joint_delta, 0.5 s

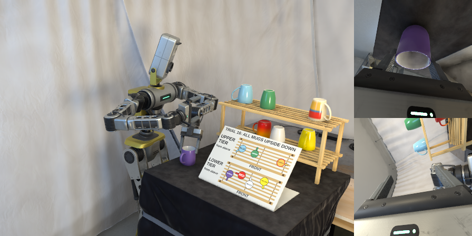R joints 67 76 -61 95 2 60 12, 458 -238 331, 21 96 16, -12 19 -98, 106. L joints 84 -8 -87 76 81 -68 4, 403 -211 79, 7 -41 -91, 99 16 0, 77. Torso joints 455. Base. Camera 1241 -1745 784, -49 82 -29, 85 52 3

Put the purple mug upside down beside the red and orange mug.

R500500500501500500500500 L532499534502523465501490 B500500500
